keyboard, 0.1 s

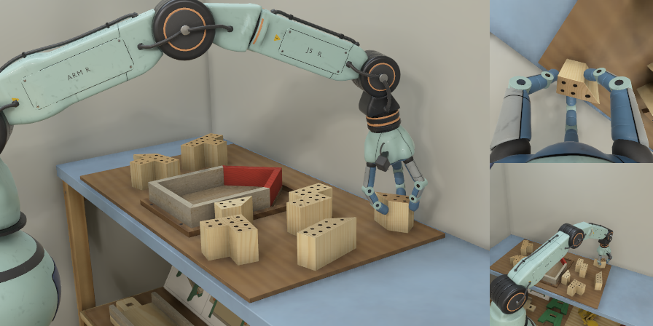R 268 511 1325, 20 98 4, -68 11 73, 44, tips 0 -30 147, 26 15 148, -26 15 148. Base. Camera 576, -1 31 95, 100 4 0

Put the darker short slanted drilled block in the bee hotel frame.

> x17 thumb 0 7 -3 index -8 -5 -5 middle 8 -5 -5
